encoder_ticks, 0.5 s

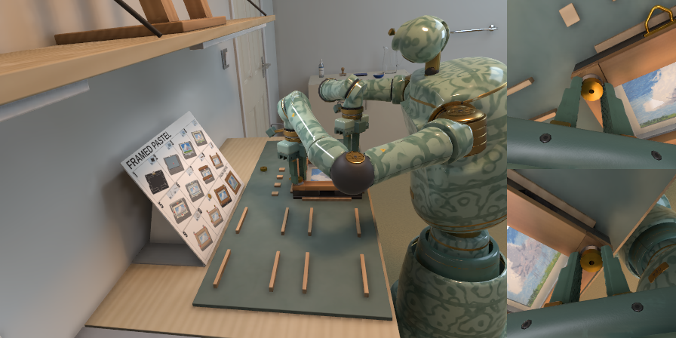R joints 105 15 -77 125 -128 125 112, 357 -17 70, 1 1 -100, -71 -70 -2, 24. L joints 98 39 -68 105 142 -139 -101, 515 182 72, -1 1 -100, -63 -77 0, 24. Torso joints 191. Base. Camera 414 1149 531, 22 -89 -40, -98 -19 -10
3242,2219,1172,3467,593,3470,3317,24,3162,2491,1270,3247,3667,463,903,24,191,0,0,2048

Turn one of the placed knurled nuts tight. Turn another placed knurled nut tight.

3156,2198,1245,3465,452,3621,3892,15,3101,2469,1346,3245,3705,368,286,13,192,0,0,2048
